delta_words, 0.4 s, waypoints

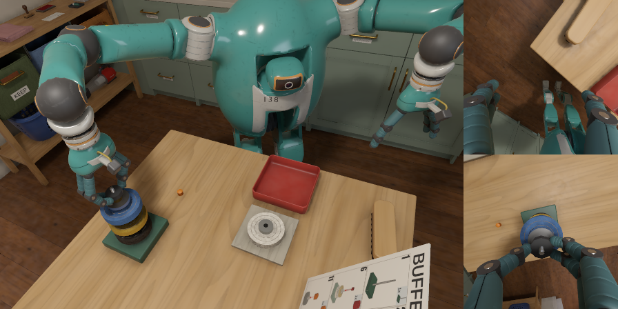R -296 505 417, 0 100 0, -57 1 -82, 26, tips 0 -22 145, 12 22 146, -12 20 146. L 380 540 569, 0 100 0, -98 0 -22, 126, tips 0 75 145, 12 -74 147, -12 -74 147. Base. Camera 690, -6 71 71, 100 8 0

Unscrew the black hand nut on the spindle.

R left 1 ccw 43 close 15t500511496i500490497m500494498 L right 0 B500500500
